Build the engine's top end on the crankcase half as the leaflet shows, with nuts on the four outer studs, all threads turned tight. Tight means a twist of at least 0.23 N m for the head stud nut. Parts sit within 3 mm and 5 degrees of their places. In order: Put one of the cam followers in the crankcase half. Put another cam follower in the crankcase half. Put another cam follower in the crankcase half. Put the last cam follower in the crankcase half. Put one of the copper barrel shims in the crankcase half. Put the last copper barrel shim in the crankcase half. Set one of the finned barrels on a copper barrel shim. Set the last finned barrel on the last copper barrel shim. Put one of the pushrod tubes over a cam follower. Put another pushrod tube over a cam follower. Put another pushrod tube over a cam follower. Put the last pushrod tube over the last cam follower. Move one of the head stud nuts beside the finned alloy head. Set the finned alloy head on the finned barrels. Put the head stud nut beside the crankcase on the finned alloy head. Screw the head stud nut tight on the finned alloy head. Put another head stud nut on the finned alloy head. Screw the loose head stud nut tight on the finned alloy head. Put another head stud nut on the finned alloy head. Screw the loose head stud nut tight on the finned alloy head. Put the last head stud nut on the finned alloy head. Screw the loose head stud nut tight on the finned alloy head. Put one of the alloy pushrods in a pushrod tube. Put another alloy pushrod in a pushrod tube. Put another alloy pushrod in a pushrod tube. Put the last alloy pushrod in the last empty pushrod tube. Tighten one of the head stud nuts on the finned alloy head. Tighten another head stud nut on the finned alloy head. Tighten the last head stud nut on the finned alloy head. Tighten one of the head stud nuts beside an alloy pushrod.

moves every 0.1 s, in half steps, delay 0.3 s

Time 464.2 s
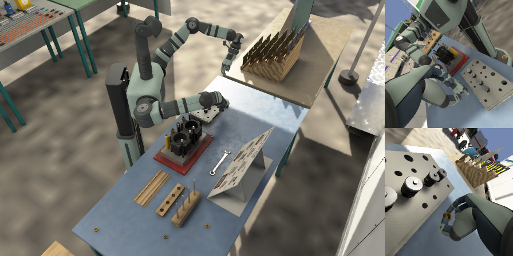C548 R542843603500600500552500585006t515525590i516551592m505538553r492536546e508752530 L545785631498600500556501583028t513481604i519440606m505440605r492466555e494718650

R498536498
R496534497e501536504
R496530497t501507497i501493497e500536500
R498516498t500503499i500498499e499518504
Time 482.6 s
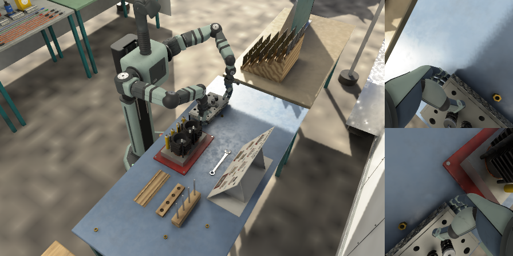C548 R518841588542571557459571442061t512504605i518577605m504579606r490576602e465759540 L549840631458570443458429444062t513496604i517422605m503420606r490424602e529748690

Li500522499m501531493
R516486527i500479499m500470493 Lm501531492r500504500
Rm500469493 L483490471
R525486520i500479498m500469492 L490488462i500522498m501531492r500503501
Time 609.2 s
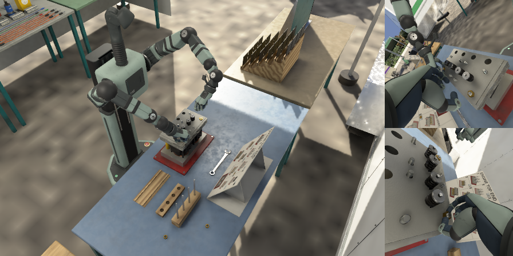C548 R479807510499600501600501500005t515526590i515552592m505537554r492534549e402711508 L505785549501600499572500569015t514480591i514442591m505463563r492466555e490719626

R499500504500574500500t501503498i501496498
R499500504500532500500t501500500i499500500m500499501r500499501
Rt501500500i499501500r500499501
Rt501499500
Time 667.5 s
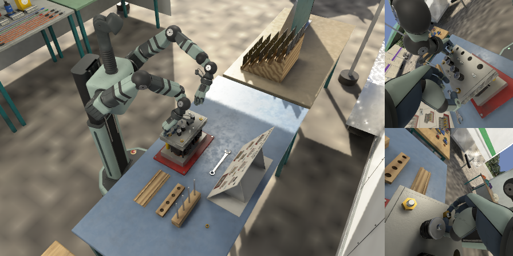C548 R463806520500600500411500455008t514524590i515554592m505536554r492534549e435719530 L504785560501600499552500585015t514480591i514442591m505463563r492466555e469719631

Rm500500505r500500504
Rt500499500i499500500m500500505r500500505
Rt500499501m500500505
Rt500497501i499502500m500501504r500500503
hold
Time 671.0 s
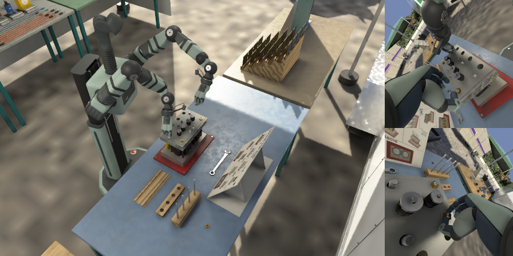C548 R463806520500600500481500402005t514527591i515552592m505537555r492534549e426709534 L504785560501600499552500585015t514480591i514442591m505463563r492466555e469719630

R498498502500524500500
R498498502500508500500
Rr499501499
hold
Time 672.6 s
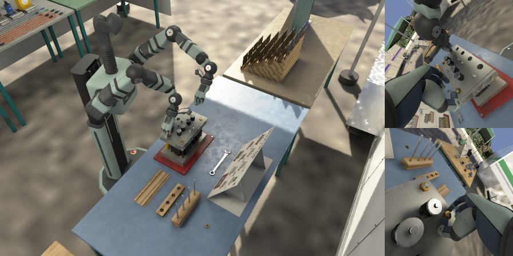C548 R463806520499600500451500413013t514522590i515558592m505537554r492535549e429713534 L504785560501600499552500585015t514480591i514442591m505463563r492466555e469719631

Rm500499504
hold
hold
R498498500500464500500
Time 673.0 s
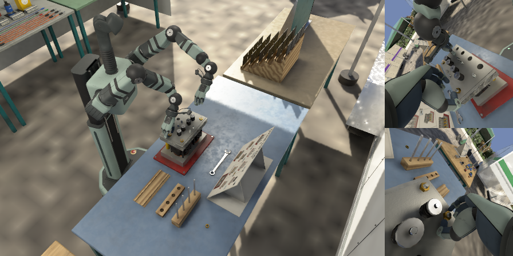C548 R463806520499600500451500413014t514521590i514559592m505537561r492533555e429713534 L504785560501600499552500585015t514480591i514442591m505463563r492466555e469719631

R498498500500426500500
R496498499500412500500
R494498499500412500500
R496500497500414498500
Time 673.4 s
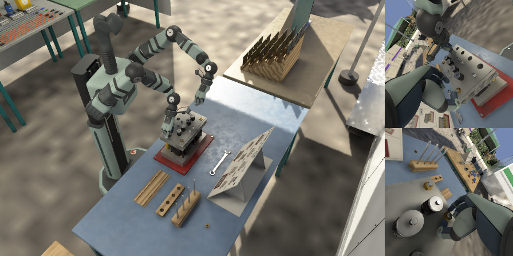C548 R463806520499600500477500403014t514521590i514559592m505537562r492533555e426709534 L504785560501600499552500585015t514480591i514442591m505463563r492466555e469719630

R498500498502414498500
R498498498502414500500e472480447
R498498500500420500500t500502500i500498500
R498498500500450498500t500505500i500495500
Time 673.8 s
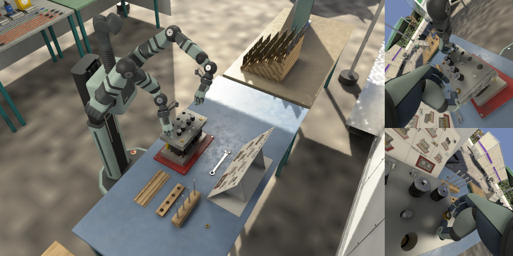C548 R462806520499600500543500410014t514521590i514559592m505537562r492533555e418702530 L504785560501600499552500585015t514480591i514442591m505463563r492466555e469719630

hold
R498500502500498500500i501495500
Ri501495500
Rt500501500i500499500
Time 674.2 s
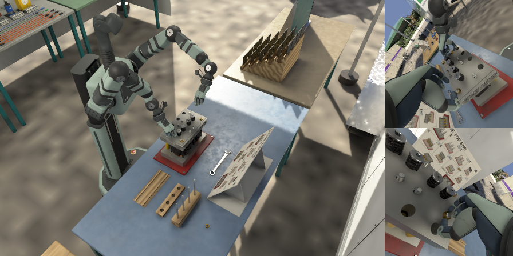C548 R462806520499600500574501433009t514524590i514555592m505537562r492533555e414700522 L503785560501600500552500585015t514480591i514442591m505463563r492466555e469719630

Rt500502500
Rt501501499i501495498
Rt501508496i502489494m500500498r500501498
R498498500t502514492i504483490m500500497r500500497
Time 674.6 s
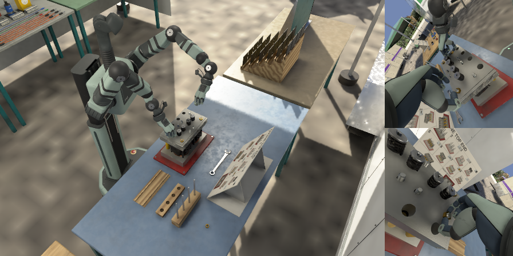C548 R463806520499600500574501433007t514526591i515554592m505537562r492533555e414700521 L504785560501600499552500585015t514480591i514442591m505463563r492466555e469719630

Rt501515492i503483490
Rt502516492i504483490m500500497r500500498
R498498502500506500500r500500498
R498500502500536500500m500500497r500500498
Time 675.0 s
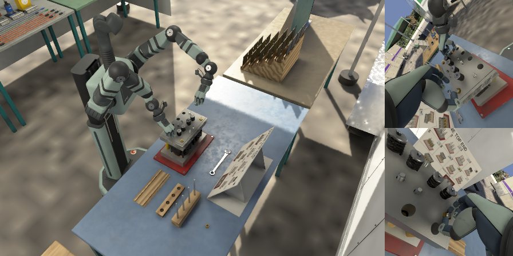C548 R463806520499600500574501433005t514526590i515552592m505537560r492534552e414700521 L504785560501600499552500585015t514480591i514442591m505463563r492466555e469719630

R498500502500568500500t503516491r500500498
R498500502498584500500
R498500502498586500500m500500498r500501498
R498500502500586500500
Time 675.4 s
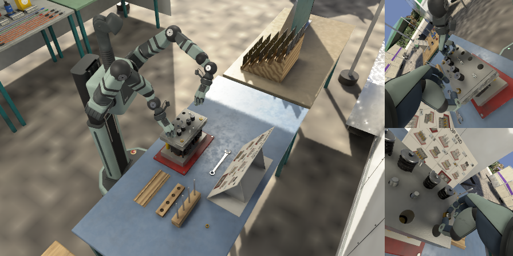C548 R463806520499600500553501415005t514526590i515552592m505537557r492534550e417701528 L503785560501600499552500585015t514480591i514442591m505463563r492466555e469719630

R498500502500584498500
R498500502500584498500m500500498r499501499
R498500500500586500500
R498500500500586500500
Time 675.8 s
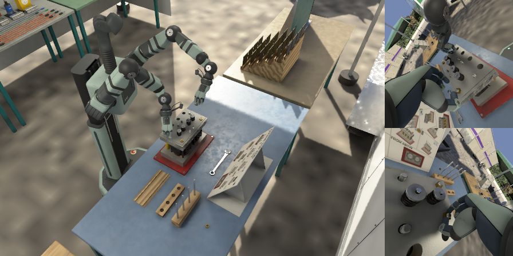C548 R463806520499600500490500400005t514526590i515552592m505537555r492535548e424707535 L504785560501600499552500585015t514480591i514442591m505463563r492466555e469719630

R498500500500578500500m500501499r500501499
R498500500500548500500
hold
R498500502500502500500
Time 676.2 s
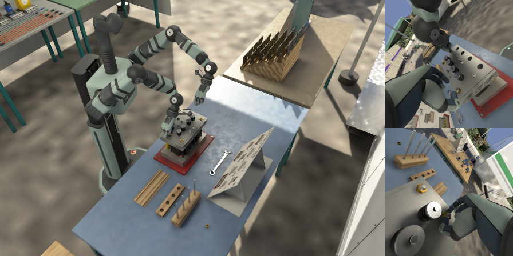C548 R463806520499600500433500426005t514526590i515552592m505537553r491536547e432715533 L504785560501600499552500585015t514480591i514442591m505463563r492466555e469719630

hold
hold
Rt502512494i503486493
Rt501504498i501495498
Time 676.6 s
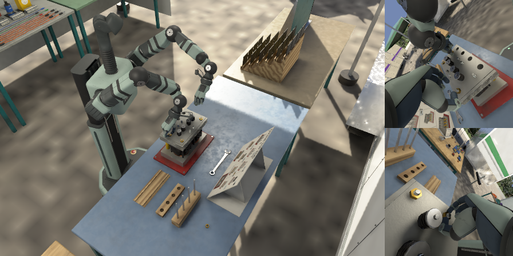C548 R463806520499600500427500431005t514526590i515552592m505538553r491536547e433716533 L504785560501600499552500585015t514480591i514442591m505463563r492466555e469719631

Rt500499500i500501500
hold
Rt500498500i500501500
R498498500i500501500
Rt500497500i500502499
Rt499495500i499506499m500499503r500499502
Rt500496500m500499506r500499504
Ri500503500m500499506r500499504
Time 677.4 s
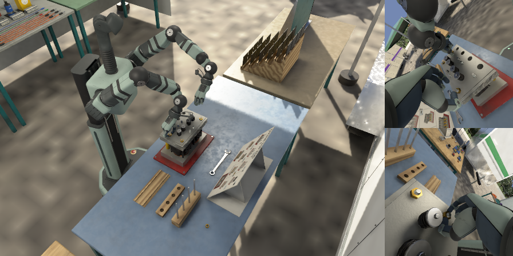C548 R463806521499600500428500431009t514524590i515555592m505538553r491536547e433716533 L504785560501600499552500585015t514480591i514442591m505463563r492466555e469719630

Rm500500505r500499505
Ri500499500m500500504r500499504
Rr500499504
Rm500500502
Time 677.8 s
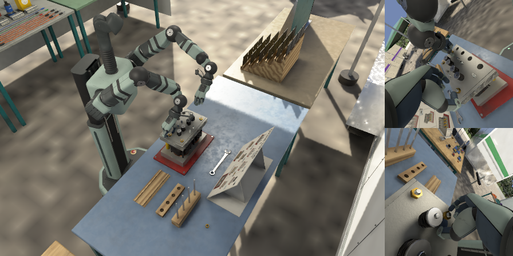C548 R463806521499600500428499431015t514521590i514559592m505536559r491535551e433716533 L504785560501600499552500585015t514480591i514442591m505463563r492466555e469719630

hold
R496500499500494498500
R496500497500456498500
R498500498500416500500
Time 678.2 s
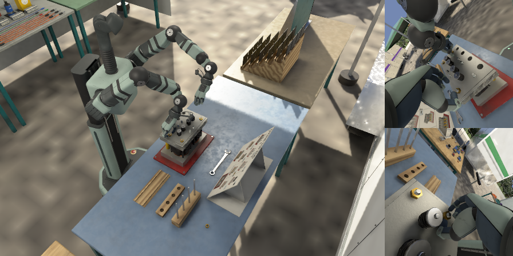C548 R463806521499600500428499431014t514520590i514559592m505536562r491534555e433716533 L504785560501600499552500585015t514480591i514442591m505463563r492466555e469719630

R496498501500398500500
R496498501500396500500e460460495
R498498498500396500500
R498500498500404500500t500501500i500498500
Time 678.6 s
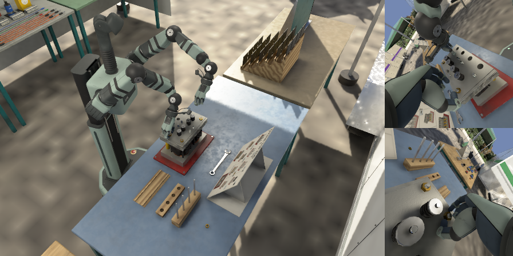C548 R463806520499600500473500404014t514520590i514559592m505536562r491534555e426709535 L504785560501600499552500585015t514480591i514442591m505463563r492466555e469719631

R498500500500440498500t500505500i500495500
R498498500
R498498500500498500500i501495500
Ri501495500
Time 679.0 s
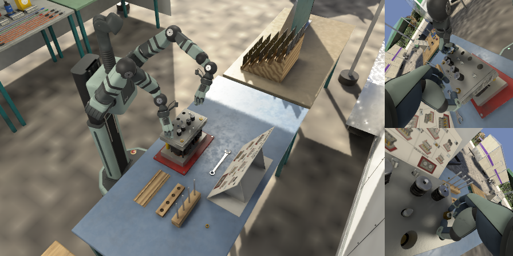C548 R462806520499600500538500407012t514522590i514557592m505536562r491534555e419703531 L503785560501600499552500585015t514480591i514442591m505463563r492466555e469719630

Rt500501500i500500499
Rt500502500i500500499
Rt500504498i501493497m500500499r500500499
Rt501510495i502486494m500500497r500500498
Rt502514492i504482490
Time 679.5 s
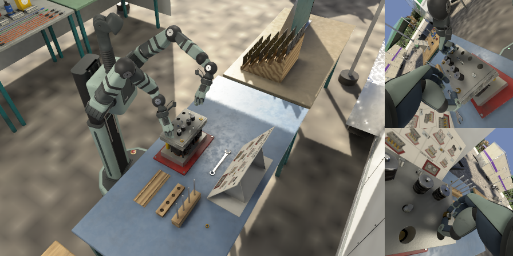C548 R462806520499600500539500408007t514526590i515554592m505536562r491534555e419703531 L504785560501600499552500585015t514480591i514442591m505463563r492466555e469719630

Rt502515492m500500497r500500498
Rt503516491i504483490m500500497r500500498
R498498502500506500500r500500498
R498498502500532500500m500500497r500500498
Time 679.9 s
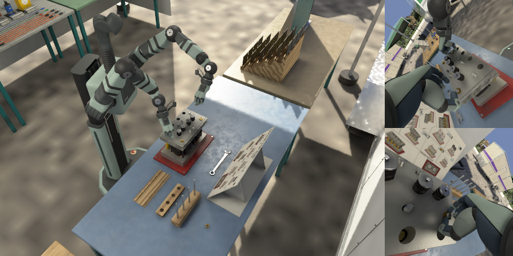C548 R463806520499600500539500408005t514526590i515552591m505536559r491534553e419703531 L504785560501600499552500585015t514480591i514442591m505463563r492466555e469719630

R498498502500562500500t503516491r500500498
R498500502500576500500
R498500502500578498500m500500498r500501498
R498500502500578498500
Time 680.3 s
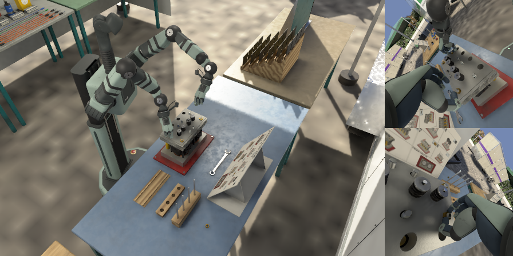C548 R463806520499600500515500401005t514526590i515552592m505536556r491534551e421705533 L504785560501600499552500585015t514480591i514442591m505463563r492466555e469719630

R498500502500578500500
R498500502500578500500m500501499r500501498
R498500502500578500500
R498500502500578500500
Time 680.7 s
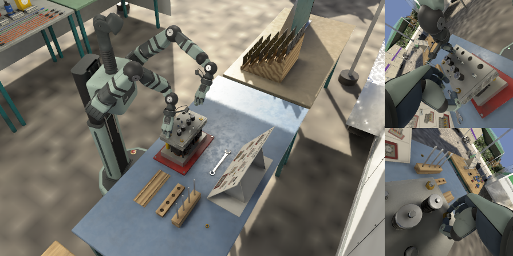C548 R463806520500600500457500410005t512527590i515552592m505536554r491535549e428711534 L504785560501600499552500585015t514480591i514442591m505463563r492466555e469719630

R497500504500574500500
R497500504500546500500
hold
hold
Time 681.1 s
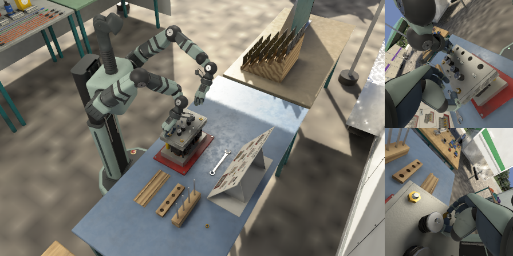C548 R463806520500600500414500448005t512527590i515552592m505537553r491536547e435719531 L504785560501600499552500585015t514480591i514442591m505463563r492466555e469719630

hold
Rt504511495i502488494
Rt501503499i501497499
Rt500499500i500501500
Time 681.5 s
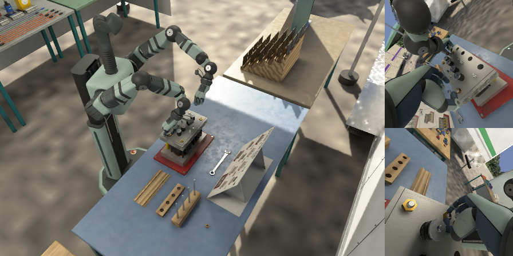C548 R463806520500600500411500454005t512527590i515552592m505537553r491536547e435719530 L503785560501600499552500585015t514480591i514442591m505463563r492466555e469719631

hold
Rt500498500i500501500
Rt500498500i500501500
Rt499496500i499503499
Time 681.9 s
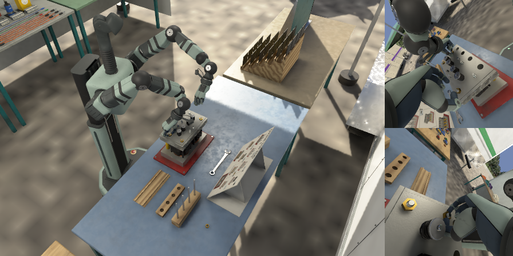C548 R463806521499600500411500454007t512526590i515553592m505537553r491536547e435720530 L504785560501600499552500585015t514480591i514442591m505463563r492466555e469719631

Rt501496500i499505499m500499503r500499503
Ri499505499m500500505r500498505
Rt502498500i500502500m500500505r500498505
Rm500500505r500499505
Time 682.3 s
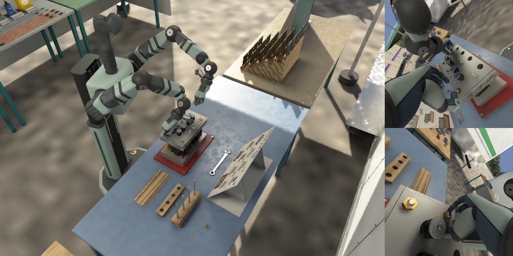C548 R463806521500600500411500454012t512523590i514557592m505537554r491535548e435720530 L504785560501600499552500585015t514480591i514442591m505463563r492466555e469719631

Rm500500504
Rm500500503r500500503
Rm500500502
hold
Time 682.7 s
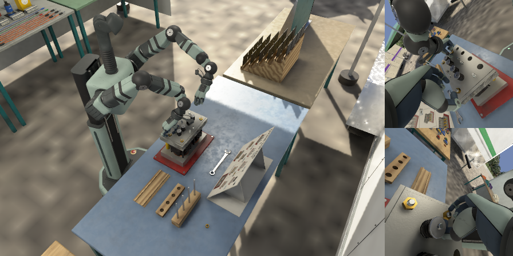C548 R463806521500600500411500454014t513521590i514559591m505537560r491533554e435720530 L504785560501600499552500585015t514480591i514442591m505463563r492466555e469719631

R496498499500490500500
R496498497500458500500
R496498499500428500500
R496498501500418500500
R496498499500416498500
